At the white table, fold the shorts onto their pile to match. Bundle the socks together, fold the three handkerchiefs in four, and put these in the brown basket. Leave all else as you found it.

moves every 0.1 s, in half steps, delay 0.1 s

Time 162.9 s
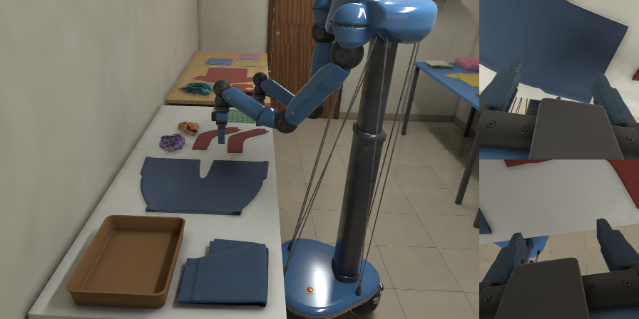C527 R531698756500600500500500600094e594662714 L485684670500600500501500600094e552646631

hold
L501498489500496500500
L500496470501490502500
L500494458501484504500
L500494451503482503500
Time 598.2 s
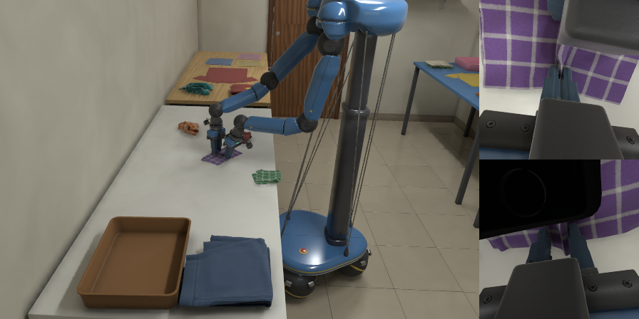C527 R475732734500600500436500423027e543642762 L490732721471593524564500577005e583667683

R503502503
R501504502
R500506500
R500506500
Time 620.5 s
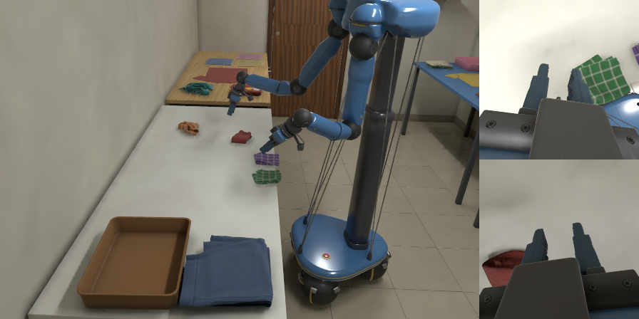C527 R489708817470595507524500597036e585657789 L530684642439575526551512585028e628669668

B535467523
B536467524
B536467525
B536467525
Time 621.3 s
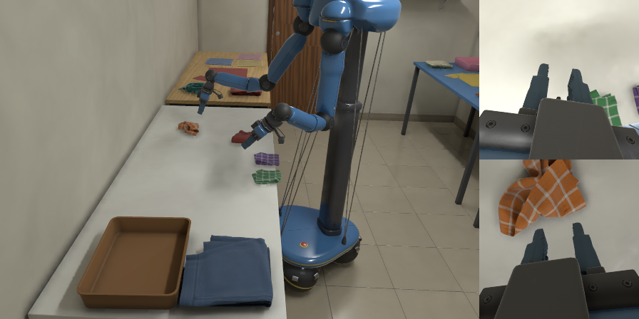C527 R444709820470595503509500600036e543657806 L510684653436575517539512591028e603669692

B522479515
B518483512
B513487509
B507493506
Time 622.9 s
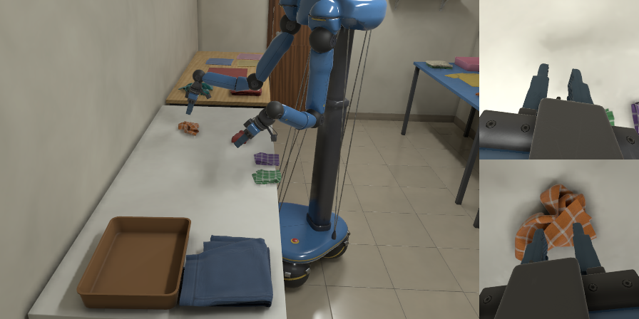C527 R430709817472596502508501600036e526657810 L503684655435575514534512593028e593669701

R520512453496522489497
R522512448497524486500
R524514445497524484500
R523514444497524484500
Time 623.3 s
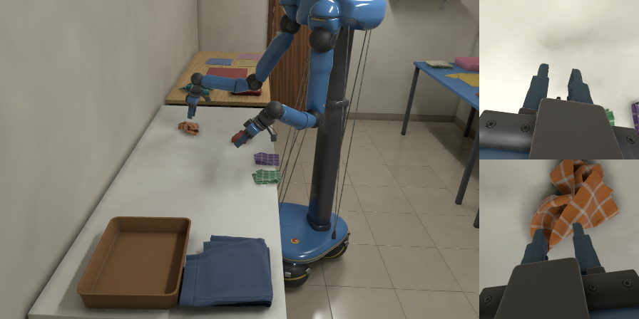C527 R435712806482598504525501597035e525657806 L502684655435575514534512593028e593669701

R524516445495524485500
R520524453495524485500
R515532463495522487500
R509536471494518489500
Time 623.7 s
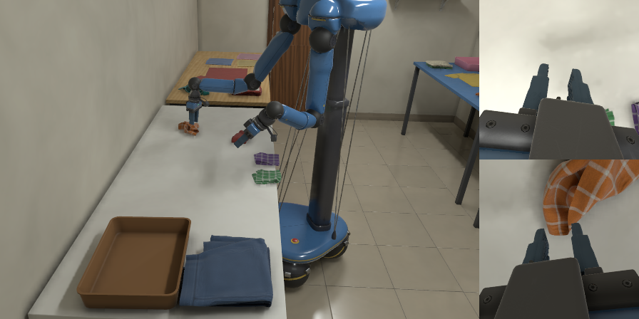C527 R439717795494600503543500590033e523655802 L503684655435575514534512593028e593669701

R506536479495514491500
R502522489496508495500
hold
hold
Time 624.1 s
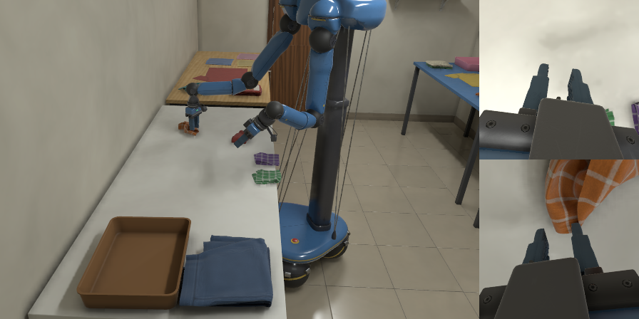C527 R440723791500600500551500586033e519653800 L502684655435575514534512593028e593669701

hold
hold
R500508500
R499516503
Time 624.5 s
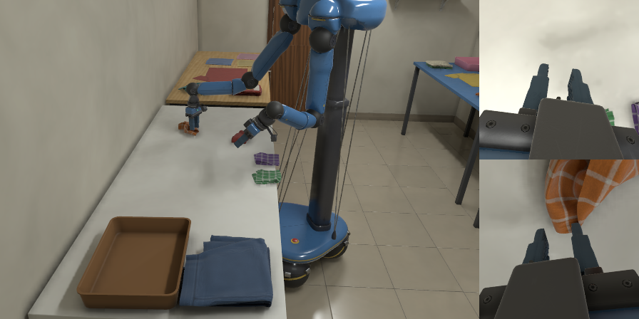C527 R440723791500600500550500586033e519653801 L503684655435575514534512593028e593669701

R499522503
R501526502
R500528500
R498526501
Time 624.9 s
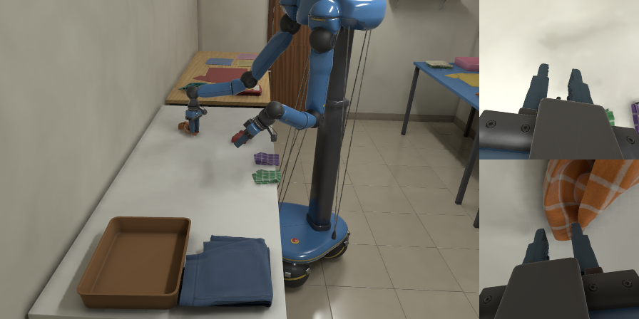C527 R440729791500600500550500586033e518652801 L502684655435575514534512593028e593669701

R499522503
R501518502500500500491
hold
R501502502500500500483
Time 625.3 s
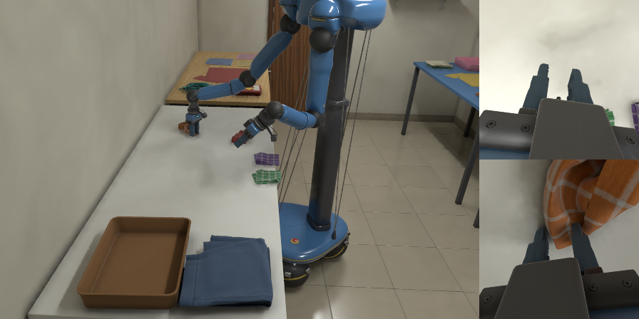C527 R440733792500600500550500586033e516651800 L502684655435575514534512593028e593669701

hold
R501500504500500500477
hold
R503500503500500500495
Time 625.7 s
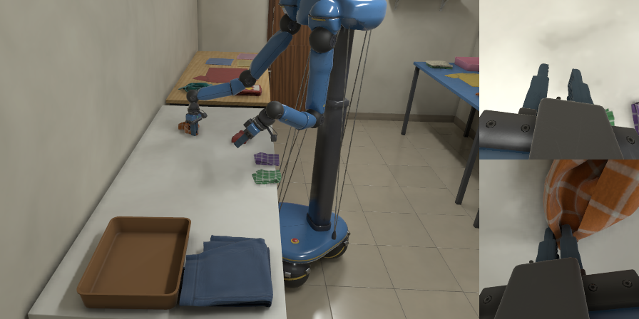C527 R440733792500600500550500586009e516651801 L503684655435575514534512593028e593669701

R503500503500500500495
hold
hold
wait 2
R498476501499498504500
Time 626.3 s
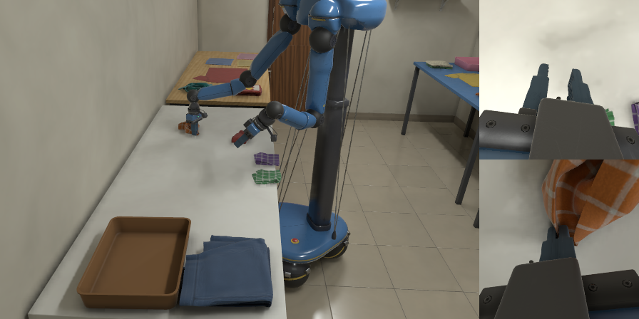C527 R441733793500600500550500586002e516651801 L503684655435575514534512593028e593669701

R498454501500498506500
R498446501501498508500
R497444499501496508500
R497442499501496508500
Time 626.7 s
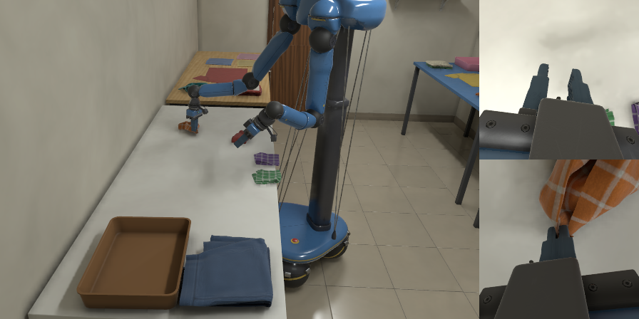C527 R440725793496600500549502587002e521654801 L502684655435575514534512593028e593669701

R497442499499498509500
R498440501499498509500
R496438501501496508500
R496434501501494510500
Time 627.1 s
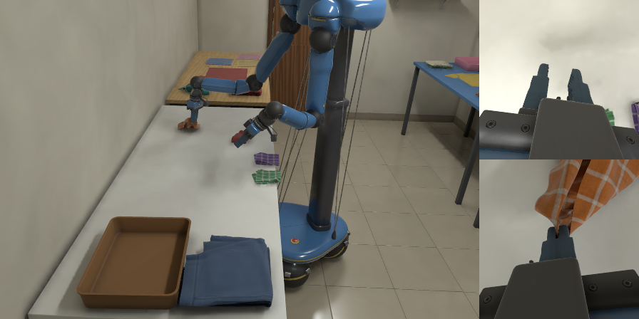C527 R440712793489599500547506588002e526657802 L502684655435575514534512593028e593669701

R496432501500492513500
R497430503498490513500
R495426504501490515500
R496422506501490515500
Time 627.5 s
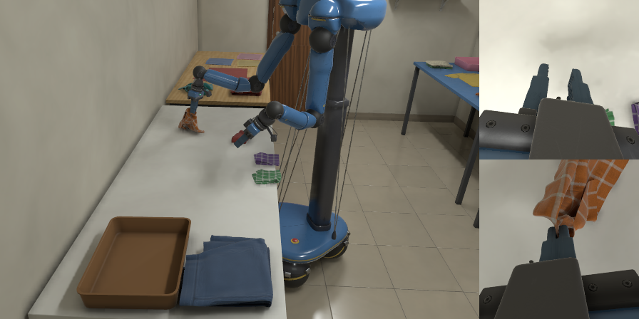C527 R439697793480598498541510591002e528658802 L503684655435575514534512593028e593669701

R497420503499490515500
R497420499500490517500
R499422492500488517500
R504426482501486515500
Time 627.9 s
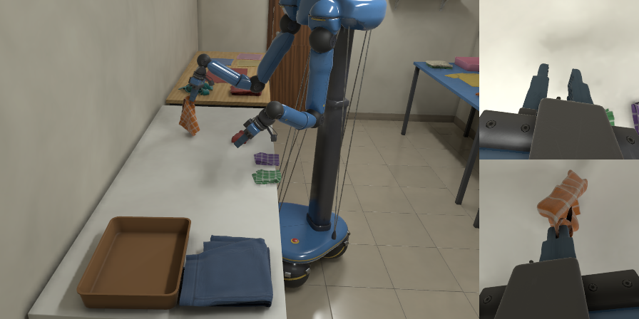C527 R438679793468595497532514594002e528659803 L502684655435575514534512593028e593669701

R507430470500484513500
R510434456499482511500
R512438443499480511500
R514444436499480511500
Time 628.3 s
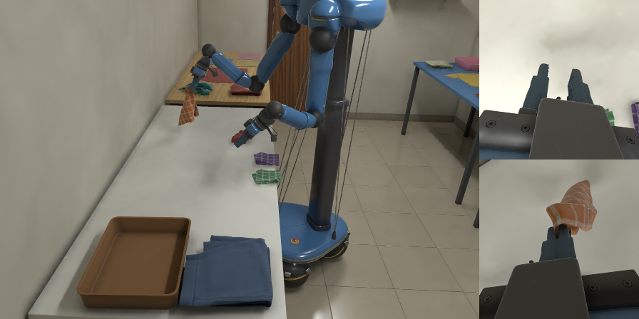C527 R439664787459591492519517597002e527658801 L503684655435575514534512593028e593669701

R517446433499480509500
R519448432501480508500
R519452432501480508500
R517458431499482509500
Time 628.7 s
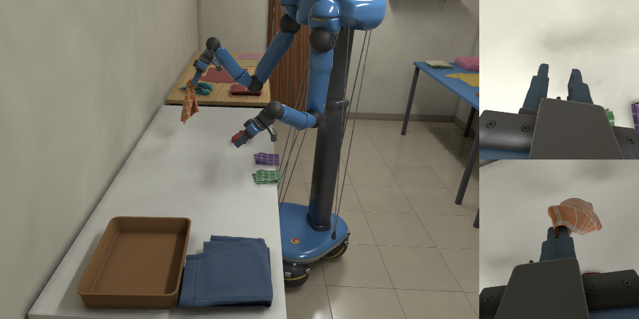C527 R443651772454587485503518598002e525656795 L503684655435575514534512593028e593669701

R514466430499482509500
R514474430499486504500
R515482432500490500500
R513490432500492500500
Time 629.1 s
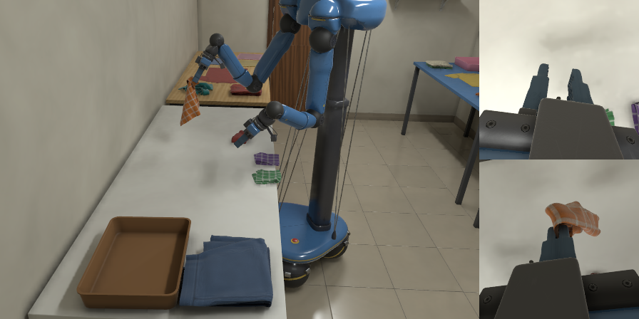C527 R447644757451585479489518598002e524654788 L503684655435575514534512593028e593669701

R511494433498492501500
R512496435498492501500
R512498437500492500500
R511498439500492500500
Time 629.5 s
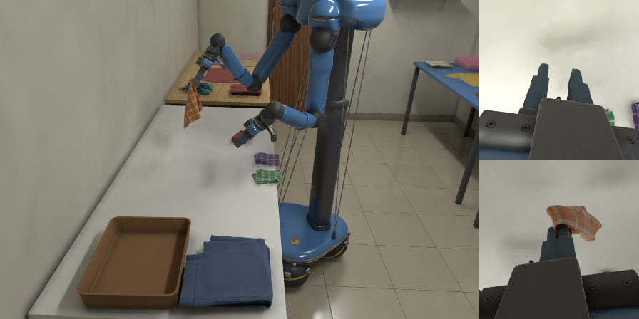C527 R449642742453585476483518597002e524652782 L503684655435575514534512593028e593669701

R510498442500492500500
R510498444500492500500
R508496444500494500500
R509496446500494500500
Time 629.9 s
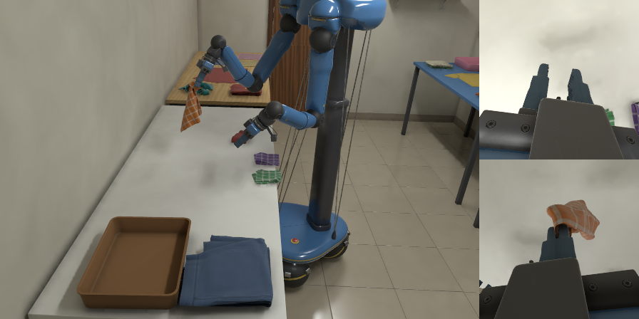C527 R451642729454585474477518596002e524650775 L503684655435575514534512593028e593669701

R508498451498494501500
R505498471498496501500
R503500490
hold
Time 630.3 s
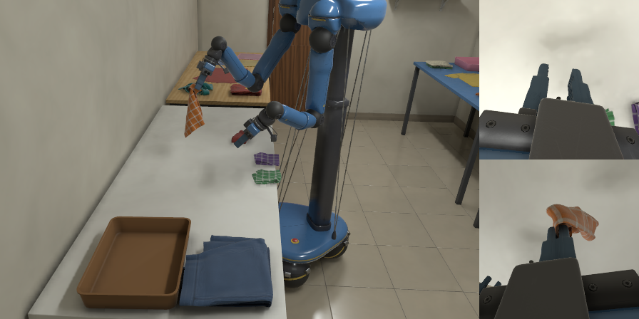C527 R453641719455585472474518595002e524648771 L503684655435575514534512593028e593669701

hold
hold
hold
hold
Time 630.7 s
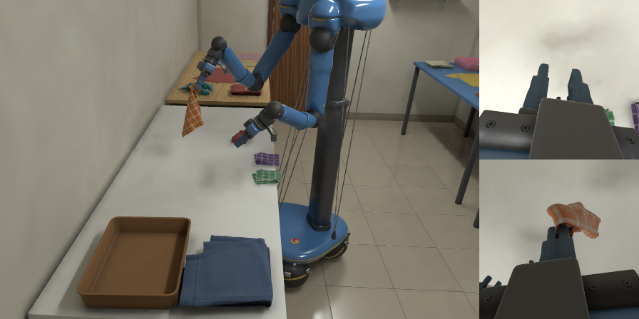C527 R453642719455585471474518595002e524648771 L503684655435575514534512593028e593669701

hold
hold
hold
hold
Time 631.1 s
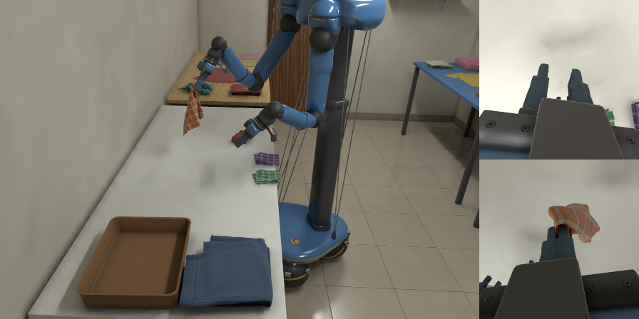C527 R453642719455585471474518595002e524648771 L503684655435575514534512593028e593669701

hold
hold
hold
hold
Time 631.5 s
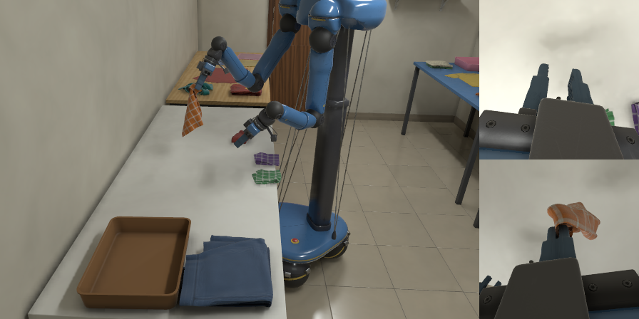C527 R453642719455585471474518595002e524648771 L503684655435575514534512593028e593669701

hold
hold
hold
hold
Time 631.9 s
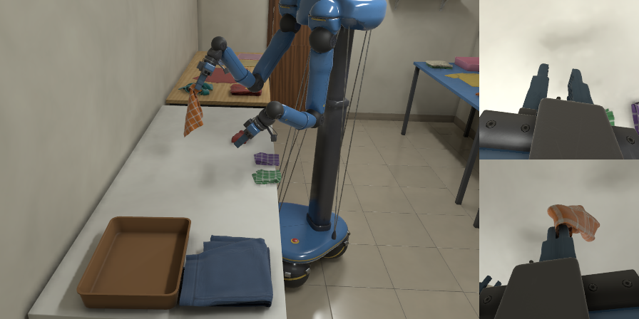C527 R453642719455585471474518595002e524648771 L503684655435575514534512593028e593669701

hold
hold
hold
hold
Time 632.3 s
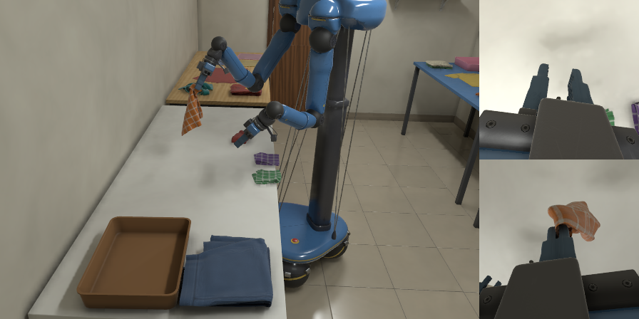C527 R453642719455585471474518595002e524648771 L503684655435575514534512593028e593669701

hold
hold
hold
hold
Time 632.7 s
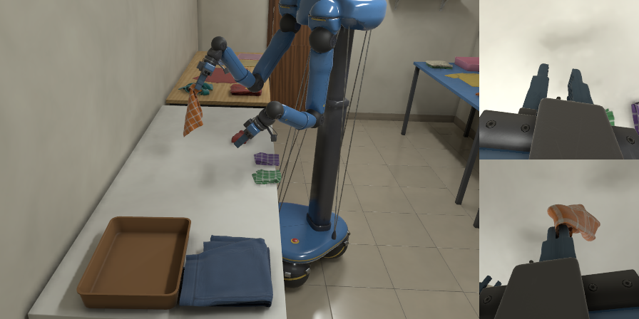C527 R453642719455585471474518595002e524648771 L503684655435575514534512593028e593669701

hold
hold
hold
hold
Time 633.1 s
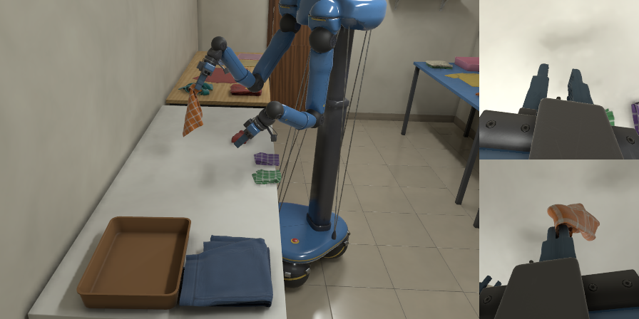C527 R453642719455585471474518595002e524648771 L503684655435575514534512593028e593669701

hold
hold
hold
hold
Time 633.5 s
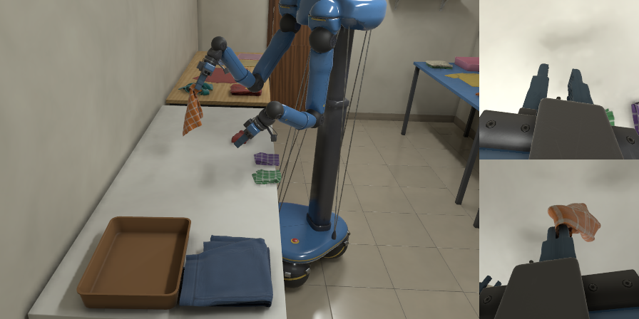C527 R453642719455585471474518595002e524648771 L503684655435575514534512593028e593669701

hold
hold
hold
hold
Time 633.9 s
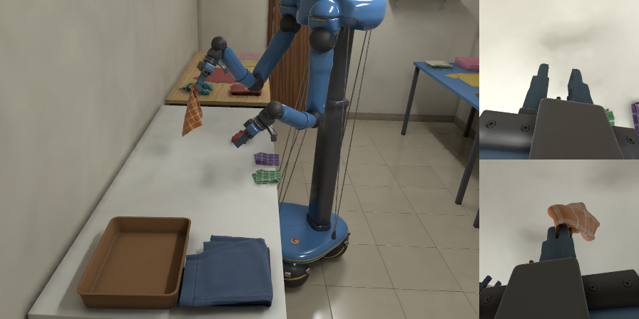C527 R453642719455585471474518595002e524648771 L503684655435575514534512593028e593669701

hold
hold
hold
R500496500 L484502514504502507500
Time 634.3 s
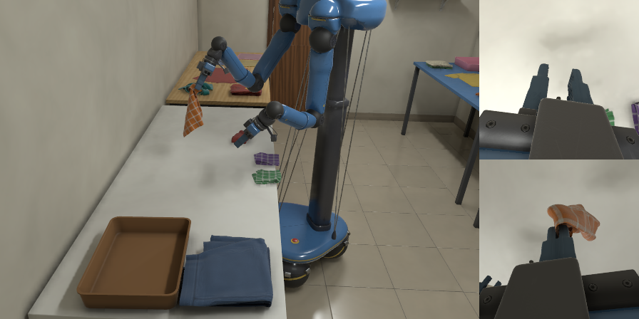C527 R453642719455585471474518595002e524648771 L503684655435575514534512593028e593669701

R500492500 L465506529509506514500
R501492502 L459508533510506518500
R501492502 L457508534511506520503
R500490500 L453508537511508520500
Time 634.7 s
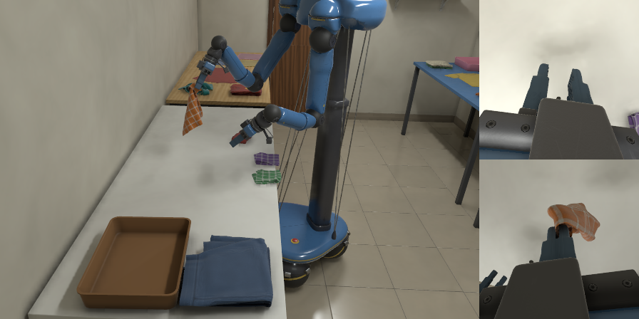C527 R453641719455585471474518595002e524647770 L496685660429568520536510593028e593669701

R500490500 L450508540512508521500
R500490500 L448508541514508523500
R500488500 L445508544514508523500
R500488500499500503500 L442508547515508525500
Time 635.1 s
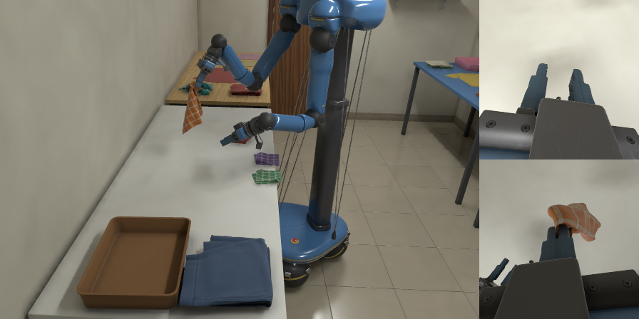C527 R453639719455585471474518595002e523646770 L485688669421554530540507591031e593669701

R500490500 L440508548515510526503
R500490500 L440508548516510528500
R500486500 L441506550516510528500
R500488500 L445504550515510526500
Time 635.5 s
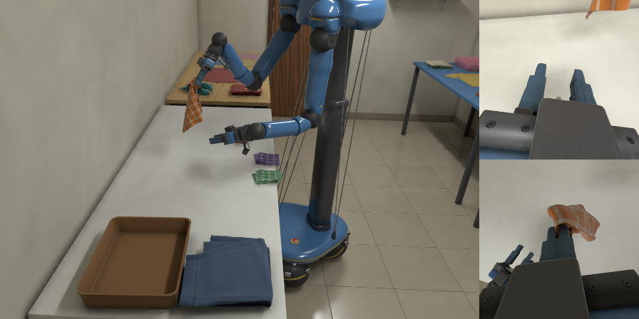C527 R453636719454584471474518595002e522646769 L472689679415533541545505589034e589669699

R500488500 L449502549517510526500
R500488500 L452500546519508523500
R502488499 L456500545518508521500
R503490501 L460500543515510520500
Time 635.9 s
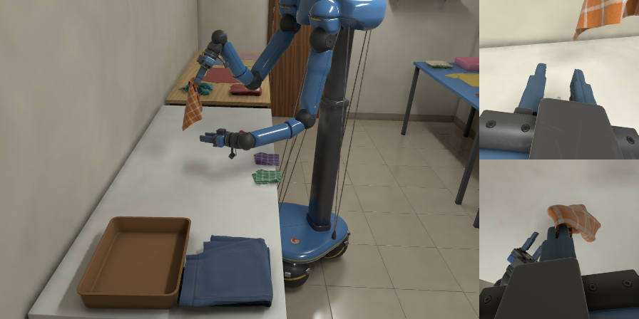C527 R453634719454584471474518595002e521644768 L460690690414511550551503586034e581668695

R500490500499500503500 L462500538515508520500
R500492500 L465500535515508518500
R500492500 L469500534512508517500
R500492500 L471498531512506515500
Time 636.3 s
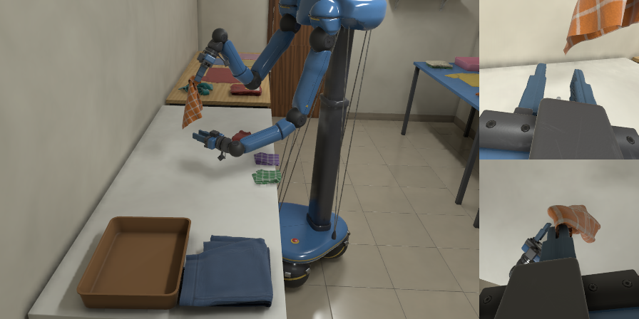C527 R453632719453583470473519595002e521644768 L452691699418492556556500583034e570665692

R500494500 L474498528511506513500
L484498516507504508500
L496500506
R503498501
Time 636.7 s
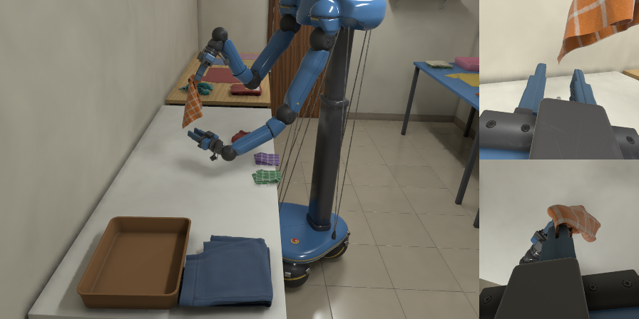C527 R453630719453583471473519595002e520643767 L446690705421479558559500580034e558661691

hold
hold
hold
hold
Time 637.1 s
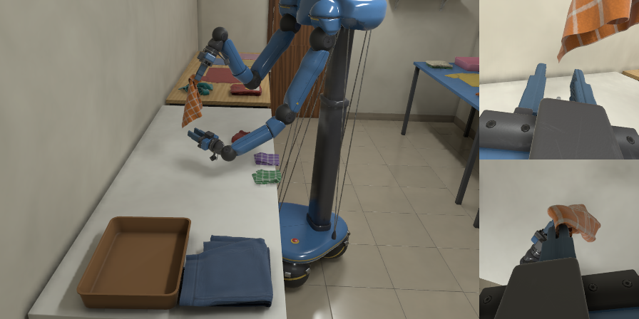C527 R453630719453583470473519595002e520643767 L447690705421479558559500580034e558661691

hold
hold
hold
hold
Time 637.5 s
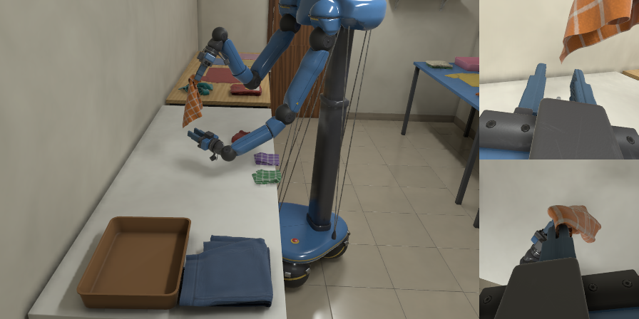C527 R453630719453583470473519595002e520643767 L446691705421479558559500580034e558661691

hold
hold
hold
hold
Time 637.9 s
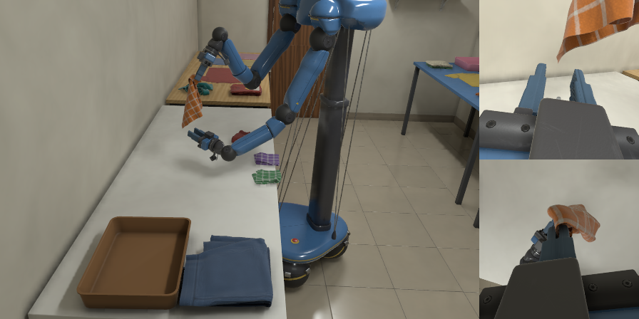C527 R453630719453583470473519595002e520643767 L446691705421479558559500580034e558661691

hold
hold
hold
hold
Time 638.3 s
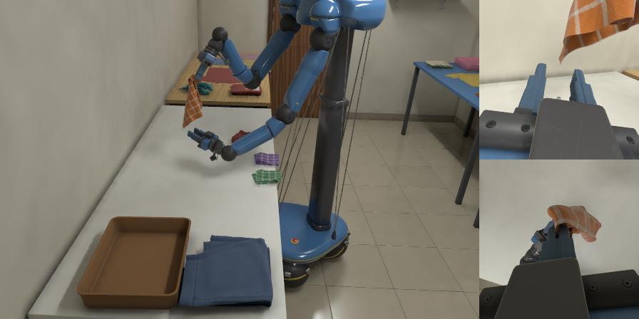C527 R453630719453583470473519595002e520643767 L446691705421479558559500580034e558661691

hold
hold
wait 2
L498498501
L492498507
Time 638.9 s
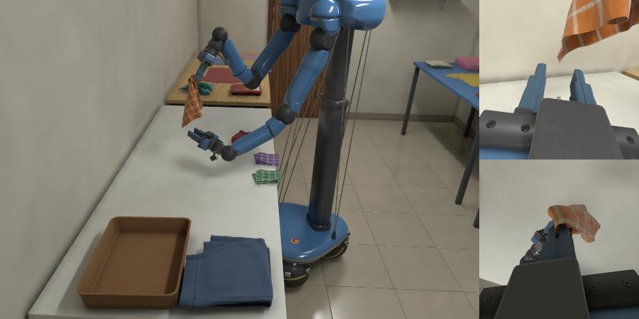C527 R453630719453583470473519595002e520643767 L446691705421479558559500580034e558661691

L484498516
L478498522
L474496524
L473494526
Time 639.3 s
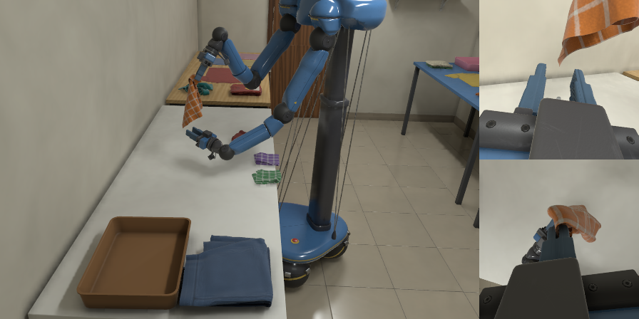C527 R453630719453583471473519595002e520643767 L443690708421479558559500580034e555660691

L473492526
L474490524
L476488523
L479490520
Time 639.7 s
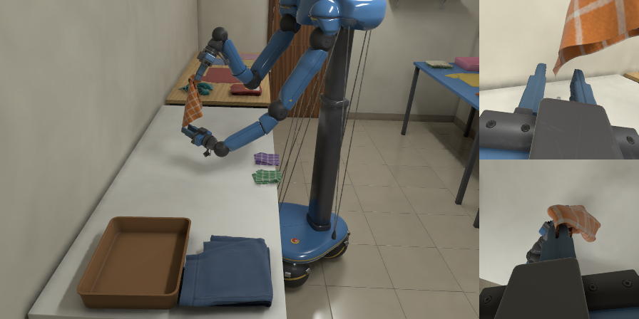C527 R453630719453583471473519595002e520643767 L437689713421479558559500580034e549657692

L482490517
L491494510
L497498503
hold
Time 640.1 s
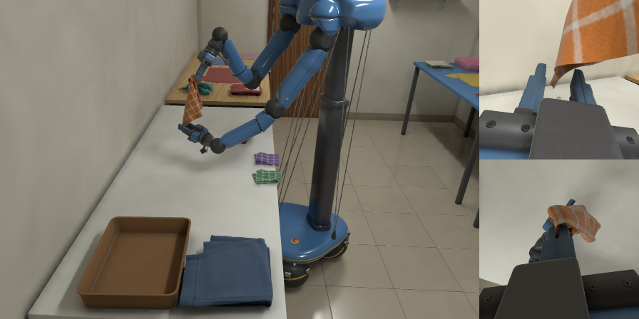C527 R453630719453583470473519595002e520643767 L433687717421479558559500580034e546655693

L502498499500500500493
hold
L500498500
hold
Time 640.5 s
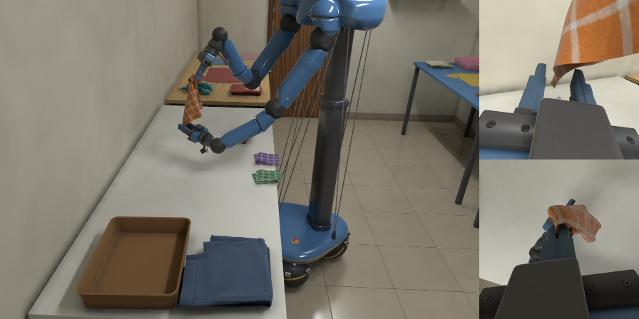C527 R453630719453583470473519595002e520643767 L434687717421479558559500580034e546655694

hold
hold
L500500500500500500491
hold
